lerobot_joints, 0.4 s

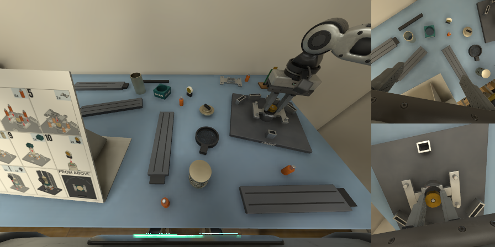R joints 107 61 -106 102 97 -87 -127, 439 -304 71, 0 0 -100, 22 98 0, 27. L joints 135 38 -98 75 121 -102 -3, 464 197 361, 18 -18 -97, -71 -70 0, 110. Torso joints 296. Base. Head 0 50. Camera 117 0 365, 64 0 -77, 0 -100 0
{"right_j1.pos": 106.6, "right_j2.pos": 61.1, "right_j3.pos": -105.8, "right_j4.pos": 102.3, "right_j5.pos": 97.5, "right_j6.pos": -87.2, "right_j7.pos": -127.3, "right_grip.pos": 25, "left_j1.pos": 134.8, "left_j2.pos": 38.0, "left_j3.pos": -98.4, "left_j4.pos": 75.1, "left_j5.pos": 121.2, "left_j6.pos": -102.3, "left_j7.pos": -3.1, "left_grip.pos": 100, "t1.pos": 296.4, "forward.pos": 0.0, "left.pos": 0.0, "turn_left.pos": 0.0, "pan.pos": 0.1, "tilt.pos": 49.9}

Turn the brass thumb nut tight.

{"right_j1.pos": 106.4, "right_j2.pos": 61.1, "right_j3.pos": -105.6, "right_j4.pos": 102.3, "right_j5.pos": 97.4, "right_j6.pos": -87.3, "right_j7.pos": -118.9, "right_grip.pos": 19, "left_j1.pos": 134.8, "left_j2.pos": 38.0, "left_j3.pos": -98.4, "left_j4.pos": 75.1, "left_j5.pos": 121.2, "left_j6.pos": -102.3, "left_j7.pos": -3.1, "left_grip.pos": 100, "t1.pos": 296.4, "forward.pos": -0.2, "left.pos": 0.0, "turn_left.pos": 0.0, "pan.pos": 0.0, "tilt.pos": 49.9}
